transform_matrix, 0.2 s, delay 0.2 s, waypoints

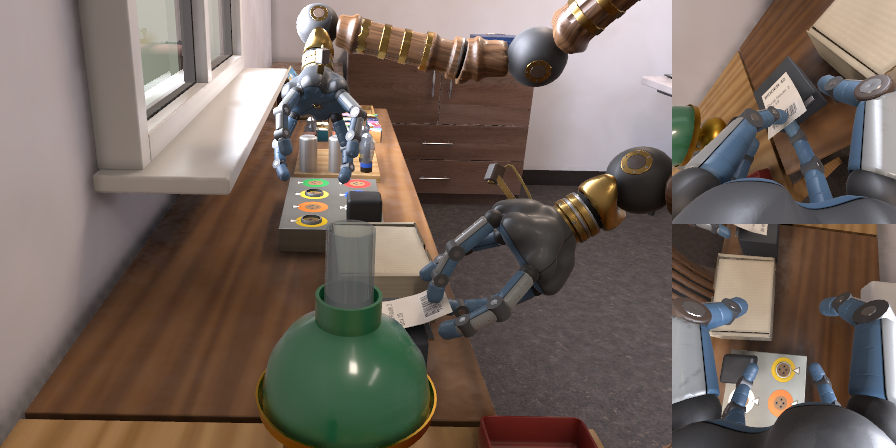R 718 -109 187, -21 61 -76, 88 -22 -42, 135, tips 0 -78 179, 77 0 179, 0 76 179, -77 0 179. L 448 175 107, 78 26 -57, 32 -95 0, 129, tips 0 74 179, 6 0 177, 0 -75 179, -10 0 179. Base. Camera 367 916 494, 27 -89 -37, -95 -30 2
right matrix: 0.427 0.880 -0.207 0.718 0.758 -0.224 0.613 -0.109 0.493 -0.418 -0.763 0.187; gripper: 0.135; thumb: 0.000 -0.078 0.179; index: 0.077 0.000 0.179; middle: 0.000 0.076 0.179; ring: -0.077 0.000 0.179
left matrix: 0.542 0.323 0.776 0.448 0.186 -0.946 0.264 0.175 0.820 0.001 -0.573 0.107; gripper: 0.129; thumb: 0.000 0.074 0.179; index: 0.006 0.000 0.177; middle: 0.000 -0.075 0.179; ring: -0.010 0.000 0.179
base: 0.000 0.000 0.000

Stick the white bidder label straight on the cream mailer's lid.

right matrix: 0.427 0.880 -0.207 0.718 0.758 -0.224 0.613 -0.110 0.493 -0.418 -0.763 0.186; gripper: 0.136; middle: 0.000 0.077 0.179; ring: -0.078 -0.001 0.179
left matrix: 0.531 0.323 0.783 0.448 0.181 -0.946 0.268 0.175 0.828 -0.001 -0.561 0.167; index: 0.002 0.000 0.174; middle: 0.000 -0.074 0.179; ring: 0.004 -0.001 0.170
base: -0.001 0.000 0.000
